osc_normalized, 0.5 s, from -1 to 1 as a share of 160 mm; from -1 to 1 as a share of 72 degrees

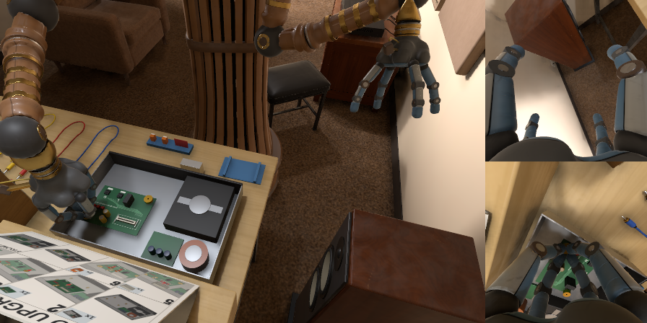R 750 -354 68, 0 -1 -100, -88 47 0, 9, tips 0 -14 179, 14 0 178, 0 14 179, -15 0 179. L 502 488 229, 58 0 -82, 0 -100 0, 195, tips 0 110 179, 110 0 179, 0 -110 179, -110 0 179. Base. Camera 1125 76 753, -63 -1 -78, -2 100 0

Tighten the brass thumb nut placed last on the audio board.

[-0.006, 0.003, -0.078, 0.006, -0.005, 0.050, 0.90, 0.000, 0.000, 0.000, 0.000, 0.000, 0.000, 0.000, 0.000, 0.000, 0.000, 0.000, 0.000, -0.002, 0.000, 0.001, 0.000, 0.000, 0.000, -1.00, 0.000, 0.000, 0.000, 0.000, 0.000, 0.000, 0.000, 0.000, 0.000, 0.000, 0.000, 0.000, 0.000, 0.000, 0.000]
